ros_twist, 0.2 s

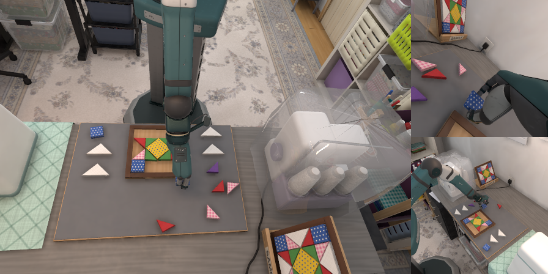R 627 237 72, 0 3 -100, 94 33 1, 24, tips 15 20 125, 15 73 125, 7 44 69. Base. Camera 936 280 782, -56 -1 -83, -23 96 14

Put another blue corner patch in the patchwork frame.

twist: {linear: {x: -0.118, y: -0.087, z: -0.044}, angular: {x: -0.02, y: -0.01, z: -0.09}}
gripper: {position: 0.009}
thumb: {thumb_x: 0.000, thumb_y: 0.000, thumb_z: 0.000}
index: {index_x: 0.000, index_y: 0.000, index_z: 0.000}
middle: {middle_x: 0.000, middle_y: 0.000, middle_z: 0.000}
cmd_vel: {linear: {x: 0.000, y: 0.000}, angular: {z: 0.00}}
